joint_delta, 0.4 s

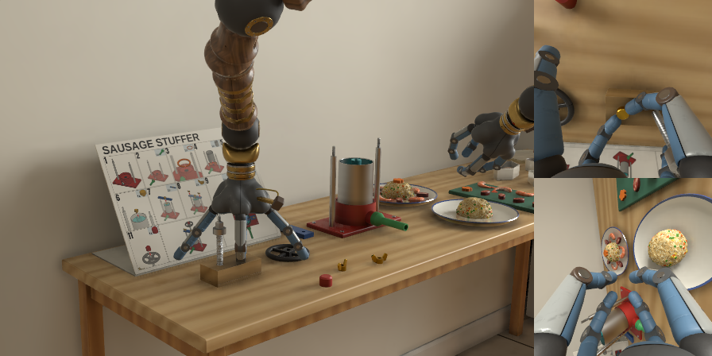R joints 93 58 -143 124 -21 -63 -51, 543 -337 167, 76 -16 -63, -33 75 -58, 37, tips 0 -28 179, 29 0 179, 0 29 179, -29 0 179. L joints 53 70 -127 83 70 -53 3, 619 359 36, 0 0 -100, -76 65 0, 18, tips 0 19 162, 134 0 167, 0 -18 162, -135 0 167. Torso joints 536. Base. Camera -590 1339 591, 73 -64 -24, -66 -75 0

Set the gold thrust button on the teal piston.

Ri500500500m500500500r500500500 L505512506521501489508485t500498498i489500507m500504497r503500501 B500500500
